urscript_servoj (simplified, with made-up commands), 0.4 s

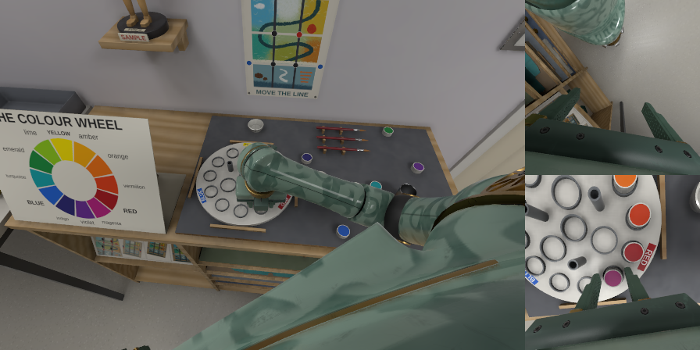R joints 18 27 -39 117 70 -133 -55, 369 -183 868, 15 -7 -99, -51 -86 -1, 42. L joints -24 14 -5 108 36 -86 43, 223 275 706, 10 -2 -99, -16 99 -4, 110. Torso joints 401. Base. Head -30 55. Camera 108 -36 1427, 50 -29 -82, -50 -87 0
right: servoj([0.3148, 0.4695, -0.6801, 2.0396, 1.2257, -2.3170, -0.9672])
right: rq_move(157)
left: servoj([-0.4197, 0.2492, -0.0808, 1.8797, 0.6219, -1.4952, 0.7508])
left: rq_move(0)
set_torso([0.401])
set_base([0.000, 0.000, 0.0000])
set_head([-0.5250, 0.9611])

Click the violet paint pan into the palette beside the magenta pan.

right: servoj([0.3201, 0.4802, -0.6681, 2.0737, 1.2835, -2.3767, -0.9223])
set_base([0.000, 0.000, -0.0002])
set_head([-0.5232, 0.9609])
